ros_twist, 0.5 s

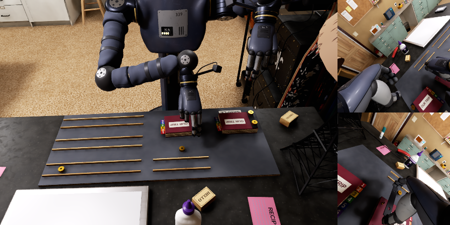R 521 58 830, 3 0 -100, 100 4 3, 85, tips 15 -3 124, 23 97 125, 6 97 125, -10 43 56, -22 41 51. L 528 220 1049, 0 0 -100, -97 25 0, 26, tips 15 -26 124, 24 -67 125, 7 -67 125, -10 -41 66, -21 -39 60. Base. Camera 1180 -25 1491, -74 -1 -68, 2 100 -4

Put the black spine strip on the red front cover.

right_twist: {linear: {x: -0.070, y: -0.010, z: -0.012}, angular: {x: 0.00, y: 0.00, z: 0.00}}
right_gripper: {position: 0.071}
right_thumb: {thumb_x: 0.000, thumb_y: 0.000, thumb_z: 0.000}
right_index: {index_x: 0.000, index_y: 0.000, index_z: 0.000}
right_middle: {middle_x: 0.000, middle_y: 0.000, middle_z: 0.000}
right_ring: {ring_x: 0.000, ring_y: 0.000, ring_z: 0.000}
right_little: {little_x: 0.000, little_y: 0.000, little_z: 0.000}
left_twist: {linear: {x: 0.000, y: 0.000, z: 0.000}, angular: {x: 0.00, y: 0.00, z: 0.00}}
left_gripper: {position: 0.026}
left_thumb: {thumb_x: 0.000, thumb_y: 0.000, thumb_z: 0.000}
left_index: {index_x: 0.000, index_y: 0.000, index_z: 0.000}
left_middle: {middle_x: 0.000, middle_y: 0.000, middle_z: 0.000}
left_ring: {ring_x: 0.000, ring_y: 0.000, ring_z: 0.000}
left_little: {little_x: 0.000, little_y: 0.000, little_z: 0.000}
cmd_vel: {linear: {x: 0.000, y: 0.000}, angular: {z: 0.000}}
